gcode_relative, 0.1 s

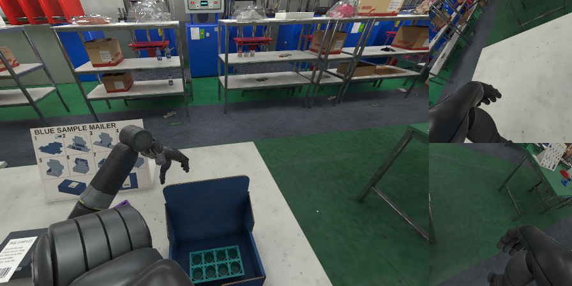R 344 -286 924, -17 -2 -99, 98 9 -17, 46, tips 15 16 124, 21 78 125, 4 78 126, -12 78 122, -27 79 109. L 259 521 923, -9 0 -100, -100 -1 9, 87, tips 15 5 124, 21 -98 126, 4 -98 126, -12 -99 122, -28 -98 105. Base. Head 48 36. Camera 61 66 1420, 53 60 -60, 74 -67 -2

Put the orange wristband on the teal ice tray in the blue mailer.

T1 G91 G1 X0.0 Y0.0 Z0.0 A0.0 B0.0 C0.0 S46.1
T2 G91 G1 X5.2 Y11.8 Z15.7 A0.0 B-0.1 C4.0 S87.1
